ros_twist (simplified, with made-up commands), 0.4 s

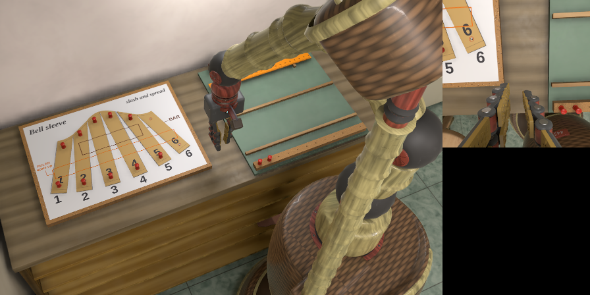R 432 62 120, 1 1 -100, -29 -96 -2, 19. Base. Camera -182 636 1291, 42 -39 -82, -66 -75 3

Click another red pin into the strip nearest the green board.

twist: {linear: {x: -0.157, y: -0.169, z: -0.035}, angular: {x: 0.00, y: 0.00, z: 0.00}}
gripper: {position: 0.019}
cmd_vel: {linear: {x: 0.000, y: 0.000}, angular: {z: 0.000}}
